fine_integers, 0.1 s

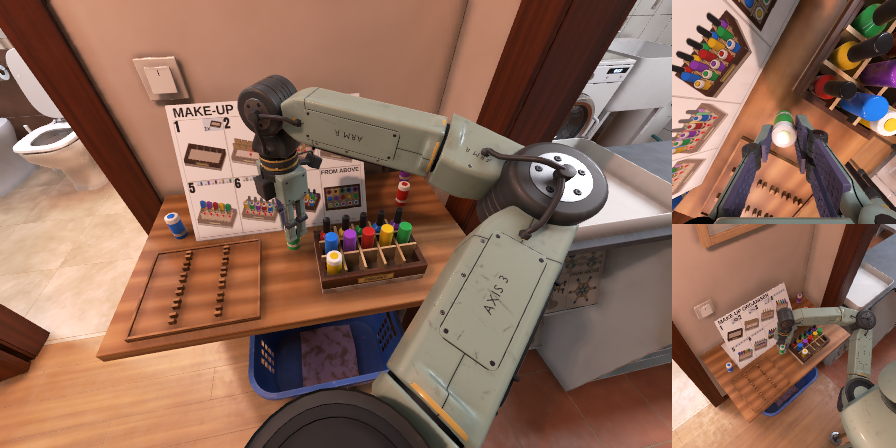R 636 102 84, 0 0 -100, -73 -68 0, 28. Base. Camera 238 1 476, 72 1 -70, 1 -100 0
63576,10159,8435,28781,-12544,22,2799,0,0,0

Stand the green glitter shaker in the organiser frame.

62990,9051,12735,29048,-11913,22,1974,-13,5,1
